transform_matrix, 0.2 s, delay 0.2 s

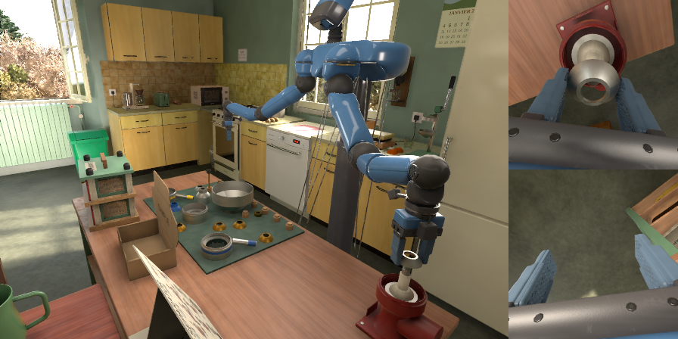R 469 -698 960, 0 0 -100, 0 100 0, 94. L 125 834 1017, 0 0 -100, -100 7 0, 58. Base. Camera 596 1376 1453, -14 -93 -34, -99 15 2
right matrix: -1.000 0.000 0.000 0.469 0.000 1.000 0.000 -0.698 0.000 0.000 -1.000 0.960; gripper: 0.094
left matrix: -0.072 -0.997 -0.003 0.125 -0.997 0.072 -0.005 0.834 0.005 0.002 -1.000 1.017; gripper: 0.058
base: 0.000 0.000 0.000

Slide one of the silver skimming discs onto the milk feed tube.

right matrix: -1.000 0.000 0.000 0.469 0.000 1.000 0.000 -0.698 0.000 0.000 -1.000 0.959
left matrix: -0.073 -0.997 -0.003 0.125 -0.997 0.073 -0.003 0.834 0.003 0.003 -1.000 1.003; gripper: 0.048
